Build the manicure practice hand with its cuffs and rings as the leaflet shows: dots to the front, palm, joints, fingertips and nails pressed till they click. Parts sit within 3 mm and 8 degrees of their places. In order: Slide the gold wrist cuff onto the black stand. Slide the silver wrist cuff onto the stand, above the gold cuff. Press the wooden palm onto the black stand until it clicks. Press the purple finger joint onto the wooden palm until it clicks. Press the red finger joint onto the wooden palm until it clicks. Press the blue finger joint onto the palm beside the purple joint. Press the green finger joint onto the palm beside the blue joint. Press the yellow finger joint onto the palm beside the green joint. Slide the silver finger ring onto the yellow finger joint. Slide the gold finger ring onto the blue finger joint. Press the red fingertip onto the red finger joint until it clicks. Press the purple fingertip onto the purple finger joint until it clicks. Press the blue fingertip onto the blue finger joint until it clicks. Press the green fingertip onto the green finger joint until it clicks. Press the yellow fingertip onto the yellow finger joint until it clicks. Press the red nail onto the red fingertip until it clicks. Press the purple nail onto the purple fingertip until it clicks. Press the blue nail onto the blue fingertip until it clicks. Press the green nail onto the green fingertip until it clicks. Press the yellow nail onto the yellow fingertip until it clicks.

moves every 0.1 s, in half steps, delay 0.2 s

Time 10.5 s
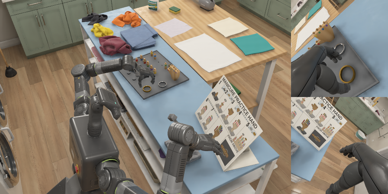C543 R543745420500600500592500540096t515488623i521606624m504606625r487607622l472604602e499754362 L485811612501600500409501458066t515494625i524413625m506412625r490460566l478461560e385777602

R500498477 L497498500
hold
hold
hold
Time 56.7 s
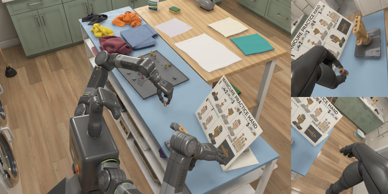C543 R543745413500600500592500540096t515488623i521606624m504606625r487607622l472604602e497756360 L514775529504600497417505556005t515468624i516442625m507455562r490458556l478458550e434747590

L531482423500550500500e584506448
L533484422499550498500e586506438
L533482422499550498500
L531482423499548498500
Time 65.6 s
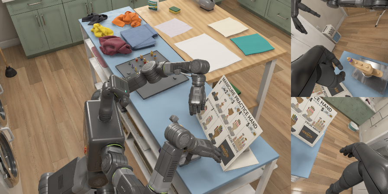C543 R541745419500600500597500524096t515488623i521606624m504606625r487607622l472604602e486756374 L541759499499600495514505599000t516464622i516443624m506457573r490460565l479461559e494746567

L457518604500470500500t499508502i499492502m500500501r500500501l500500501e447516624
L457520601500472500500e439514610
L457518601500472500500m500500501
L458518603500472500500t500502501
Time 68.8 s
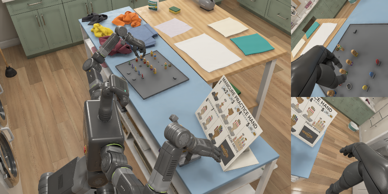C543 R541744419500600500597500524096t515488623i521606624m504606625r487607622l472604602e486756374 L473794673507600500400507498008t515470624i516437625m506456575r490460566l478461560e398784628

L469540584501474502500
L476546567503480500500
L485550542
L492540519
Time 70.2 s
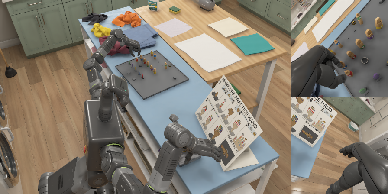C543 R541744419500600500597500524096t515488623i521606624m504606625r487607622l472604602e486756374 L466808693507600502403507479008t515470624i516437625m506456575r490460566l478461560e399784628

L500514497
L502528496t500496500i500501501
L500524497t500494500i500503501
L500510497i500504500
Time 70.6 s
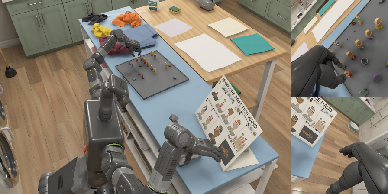C543 R541745419500600500597500524096t515488623i521606624m504606625r487607622l472604602e486756374 L466811693507600502403507479008t515470624i516437625m506456575r490460566l478461560e397785628

Lt500495500i500507500
Lt500495500i501506500
L500498500t500501500i501506500
Lt501498499i501505499
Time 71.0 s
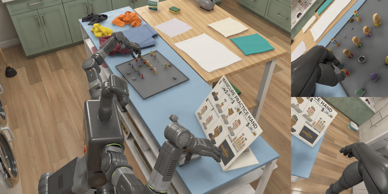C543 R541744419500600500597500524096t515488623i521606624m504606625r487607622l472604602e486756374 L466813693507600502403507479000t515463625i516442626m506456575r490460566l478461560e397785628

Lt501494498i501507498m500500499r500500499l501500499
L500496497t501488497i502510496m500500497r500500497l501500497
L499480496t501487496i502511495
L503460490m500500497r500500497l501500497
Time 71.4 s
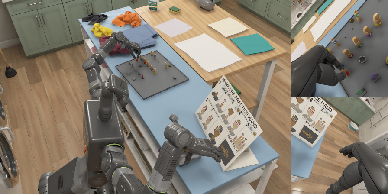C543 R541745419500600500597500524096t515488623i521606624m504606625r487607622l472604602e486756374 L466813693507600502403507479000t515463624i516446626m506456574r490460565l479461559e397785628

L510442467i501512496m500500497r500500497
L520438437500498500500t502488496m500500497l501499498
L524446413i502512496m500500497r500500497l500500498e474512492
L529460400498496501500e473516491
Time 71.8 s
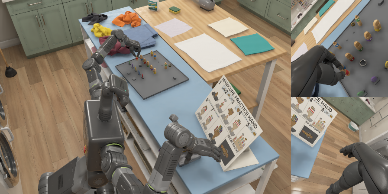C543 R541744419500600500597500524096t515488623i521606624m504606625r487607622l472604602e486756374 L468805688507600502403507479000t514462624i516446626m506456570r490460561l479461556e396785628

L531472396m500500497r500499497l500500498e475514491
L533478392500498500500e478510491
L529484394500496500500m500500497r500499498l500499498e485508494
L533482392e493504498
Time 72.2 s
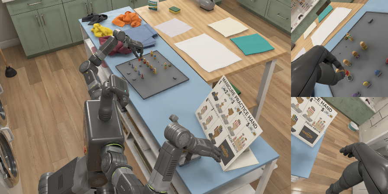C543 R541744419500600500597500524096t515488623i521606624m504606625r487607622l472604602e486756374 L474797668506600502403507476000t515462624i517446626m506456566r490459558l479460553e390788625

L533482392497498500500e501500502
L532482394497498500500m500499498r500499499l500499499e509496505
L533484392
L532484394498496501500
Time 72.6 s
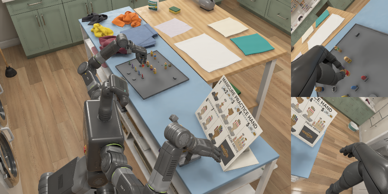C543 R541744419500600500597500524096t515488623i521606624m504606625r487607622l472604602e486756374 L481794645507600502404507474000t515462624i517446626m506456564r490459557l478460552e390788625

L533484392r499499499l500499500
L533484392500496500500
L532482394
L532482394499498498500
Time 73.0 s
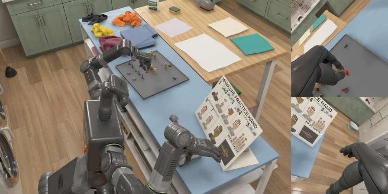C543 R541745419500600500597500524096t515488623i521606624m504606625r487607622l472604602e486756374 L488791622506600502404507471000t515462624i517446626m506455563r490458556l478458551e397784628

L531484393497498500500
L531484396498496501500
L531482396498496501500e598450503
L532482394e603442496
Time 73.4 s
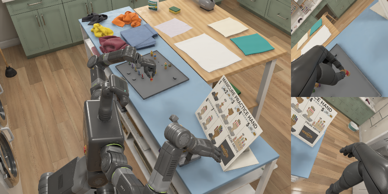C543 R541745419500600500597500524096t515488623i521606624m504606625r487607622l472604602e486756374 L495788600507600502405507469000t515462624i517446626m506455563r489457556l478458551e413777631

L531482396500498500500e607438485
L531484393500496500500
L531484393
L531482396497498500500
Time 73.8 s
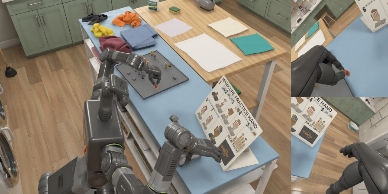C543 R541745419500600500597500524096t515488623i521606624m504606625r487607622l472604602e486756374 L502784578506600503406507467000t515462624i517446626m506455563r489457556l478458551e437764629

L529482394497498500500e603440441
L529482394499496498500t503488496e589426426
L529482394e575420414
L528482395500498500500e569430409
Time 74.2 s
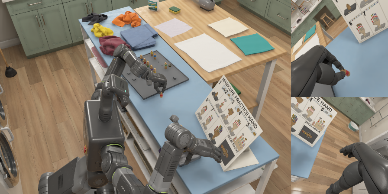C543 R542745419500600500597500524096t515488623i521606624m504606625r487607622l472604602e486756374 L509781555506600502406506465000t515462624i517446626m506455563r489457556l478458551e459750616

L529484394498498501500e555430404
L531484396499496498500e549438399
L529482397499496498500e549454397
L529486397e549470399
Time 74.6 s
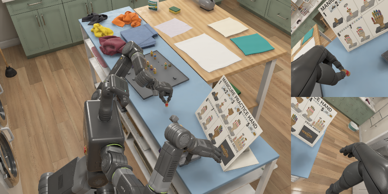C543 R542745418500600500597500524096t515488623i521606624m504606625r487607622l472604602e486756374 L516778532506600503407506463000t515462624i517446626m506455563r489457556l478458551e471735596

L529492400499498498500
L527500404499496498500
L520514424
L513524452
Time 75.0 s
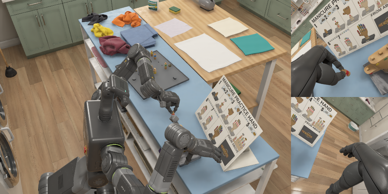C543 R541745418500600500597500524096t515488623i521606624m504606625r487607622l472604602e486756374 L522776510506600503408506461000t515462624i517446626m506455563r489457556l478458551e481731574

L505516481
hold
hold
L496498501
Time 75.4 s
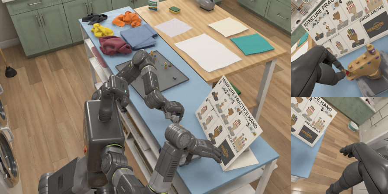C543 R542745418500600500597500524096t515488623i521606624m504606625r487607622l472604602e486756374 L525780501506600503409506460000t515462624i517446626m506455563r489457556l478458551e484732568

hold
L495500504500496500500
L495502509500492500500
L493502508
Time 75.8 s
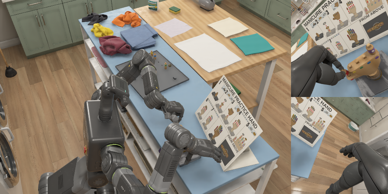C543 R541745418500600500597500524096t515488623i521606624m504606625r487607622l472604602e486756374 L525780501506600502409506459000t515462624i517446626m506455563r489457556l478458551e484732568

L495502504500496500500
L497502502
L498504501
L497508502
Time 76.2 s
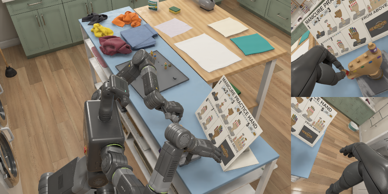C543 R541745418500600500597500524096t515488623i521606624m504606625r487607622l472604602e486756374 L524780502506600503410506456000t515462624i517446626m506455563r489457556l478458551e484732568

L497510502
L498510501
L498512501
L498516501
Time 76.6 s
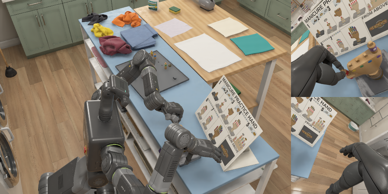C543 R541745418500600500597500524096t515488623i521606624m504606625r487607622l472604602e486756374 L524782502506600503411507456000t515462624i517446626m506455563r489457556l478458551e485732568

L500518503
L500518503
L500520503
hold
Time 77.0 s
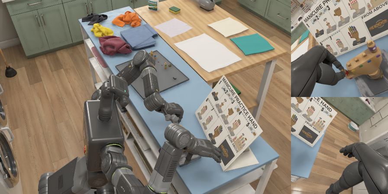C543 R541745418500600500597500524096t515488623i521606624m504606625r487607622l472604602e486756374 L525783502506600502411507455000t515462624i517446626m506455563r489457556l478458551e485733568

hold
L498508501
L498504501t502491497i501508497
L497500500t501497499i500503499
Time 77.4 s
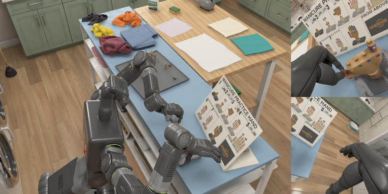C543 R541745418500600500597500524096t515488623i521606624m504606625r487607622l472604602e486756374 L525784502506600502411507455000t515462624i517446626m506455563r489457556l478458551e486733568

L497500500t500501500i500499500e496494495
Lt500501500i500499500
Lt500502500i500498500
Lt501502500i500498500
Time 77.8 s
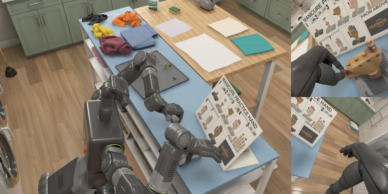C543 R542745418500600500597500524096t515488623i521606624m504606625r487607622l472604602e486756374 L525784502506600503411506455000t515463624i516445626m506455563r489457556l478458551e485733568

L498496501t500506500i499493500m500500502r500501502l500501501
L498476504t501507500i499492499l500500503
L496456511t500504500i499497500m500501507r500502506l501502505
L491454545t500502500i499498500m500501504r500501504l501501503
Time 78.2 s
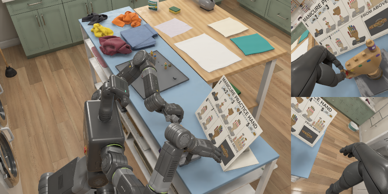C543 R542745418500600500597500524096t515488623i521606624m504606625r487607622l472604602e486756374 L525784502506600503411506456004t515467624i516440626m506455564r490458557l478458552e485732568

L488466583m500503505l501502504
L486484607m500501504r500500502e462506595
L484498611m500501503l501501503
L484506611500498500500m500500502r500500502
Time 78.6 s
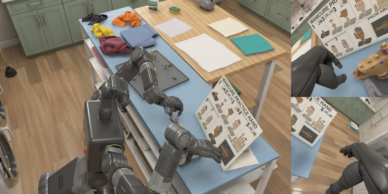C543 R541745418500600500597500524096t515488623i521606624m504606625r487607622l472604602e486756374 L523776513506600503411507456007t515470624i515437625m506458570r490459561l478461557e478732581

L486510609m500499502r500500502l500500502
L484510611501498502500r500500502l500500501
L485510608r500500502e438534583
L484510611m500499501
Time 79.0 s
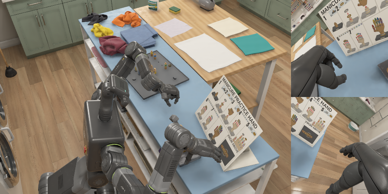C543 R541745418500600500597500524096t515488623i521606624m504606625r487607622l472604602e486756374 L521777536506600502411506455008t515470624i515437626m507457573r490460564l478461559e468738602

L483510609502498499500
L484510611
L486510609
L486510609500498500500e422552553
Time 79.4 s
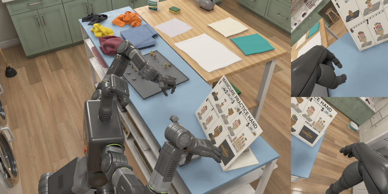C543 R541745418500600500597500524096t515488623i521606624m504606625r487607622l472604602e486756374 L517780560506600503411507454008t515470624i515437626m507456574r490460566l478461560e453748618

L484510611e420552544
L483510609e423550534
L484512611
L486510609500498500500
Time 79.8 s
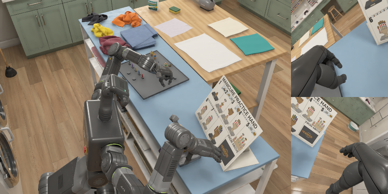C543 R541745419500600500597500524096t515488623i521606624m504606625r487607622l472604602e486756374 L515782583506600503412506453008t515470624i515437626m507456574r490460566l478461560e437760627

L485510608
L486510609502498499500
L485510608502498499500
L485510608
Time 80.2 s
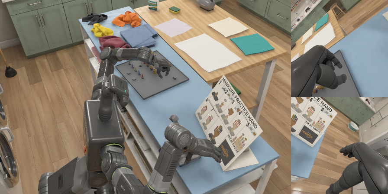C543 R541745419500600500597500524096t515488623i521606624m504606625r487607622l472604602e486756374 L512785606505600502412506453008t515470624i515437626m507456574r490460566l478461560e423770631

L485510608
L485510608502498499500
L486510609
L486508607
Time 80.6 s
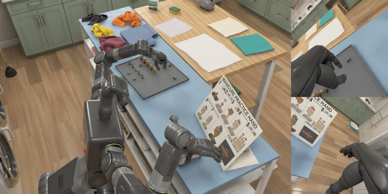C543 R541745419500600500597500524096t515488623i521606624m504606625r487607622l472604602e486756374 L509788629506600503412506452008t515470624i515437626m507456574r490460566l478461560e415776631

L485510608
L485510608502498499500
L486510607
L486508607502498499500
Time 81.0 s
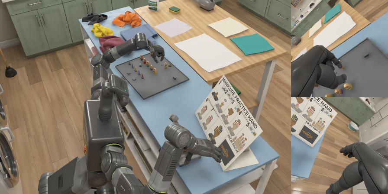C543 R541745419500600500597500524096t515488623i521606624m504606625r487607622l472604602e486756374 L506790652506600503413506451008t515470624i515437626m507456574r490460566l478461560e412778631

L486510607
Re501500502 L486512607502498499500e523484500
L486516607
L487524601502498499500
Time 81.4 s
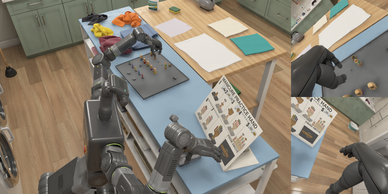C543 R541745419500600500597500524096t515488623i521606624m504606625r487607622l472604602e486756374 L503793675506600503413507451008t515470624i515437626m507456574r490460566l478461560e415777632

L490538589
L492546565
L495544536
L498528514
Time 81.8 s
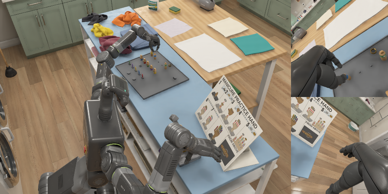C543 R541745419500600500597500524096t515488623i521606624m504606625r487607622l472604602e486756374 L501799694506600503414507450008t515470624i515437626m507456574r490460566l478461560e422774632

hold
L499496496
hold
hold
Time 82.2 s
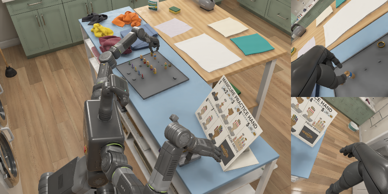C543 R541745419500600500597500524096t515488623i521606624m504606625r487607622l472604602e486756374 L500805699506600503414507450008t515470624i515437626m507456574r490460566l478461560e424775632

L499498498
hold
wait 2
L498512497500498500500
L496526495t500498500i500503500
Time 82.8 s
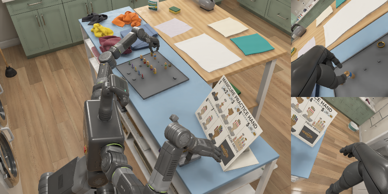C543 R541745419500600500597500524096t515488623i521606624m504606625r487607622l472604602e486756374 L500805699506600503414507450008t515470624i515437626m507456574r490460566l478461560e424776632

L496524498t500495500i501505500
L499510498i501506500
Lt500496500i501506500
Lt500496500i501506500
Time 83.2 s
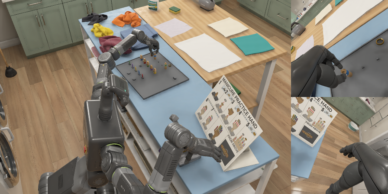C543 R541745419500600500597500524096t515488623i521606624m504606625r487607622l472604602e486756374 L500810699506600503414507449002t515466624i516441626m507456574r490460566l478461560e422777632

Lt500499499i500502499
Lt501495498i501505497m500500499r500500499l501500499
Lt501494498i501506497m500500497r500500497l501500498
L499494498t501494498i501506498l501500497
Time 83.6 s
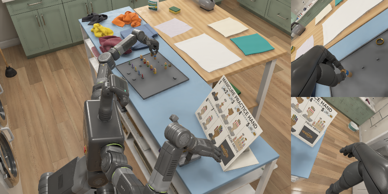C543 R541745419500600500597500524096t515488623i521606624m504606625r487607622l472604602e486756374 L500810699506600503414507449000t515464624i516445625m507456574r490460565l479461559e422777632

L498478497t501493498i501507498m500500497r500500497
L500458490t500493498i501508498m500500497r500500497l501500497
L503440462t500496499i501505498m500500497
L509434433t500498500i500502500m500500497r500500497l500499498
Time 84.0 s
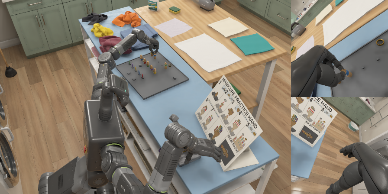C543 R541745419500600500597500524096t515488623i521606624m504606625r487607622l472604602e486756374 L500806698506600503414507449000t515462623i517447625m507456570r490460562l479461556e422776632

L510442409i500502499m500500497r500499498
L513456396t501495499i501504499l500499499
L516468389500502500500t501494498i501506498m500500498r500499499l500499499
L516474387498502501500t501493497i501507497m500499498r500499498l500499498
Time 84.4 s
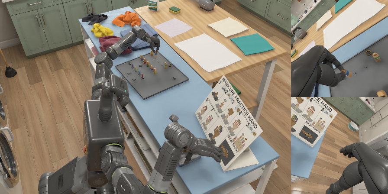C543 R541745419500600500597500524096t515488623i521606624m504606625r487607622l472604602e486756374 L503795681506600504414508449000t515463624i517446625m507456566r490459559l479460554e416777632

L516478387498502501500t501492497i501508496m500499498
L516478387498502501500t501491497i501509496m500499498r500499498l500499498
L515478385i501508497
L515478385r500499499e512486499
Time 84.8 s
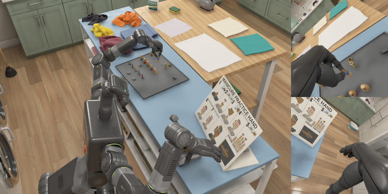C543 R541745419500600500597500524096t515488623i521606624m504606625r487607622l472604602e486756374 L506790658506600504414507450000t515463623i517447624m507455564r490458557l478459552e413778631

L516478387498502501500e519482498
L516478387e527478499
L516480387e533474497
L516478389498502501500e539470498
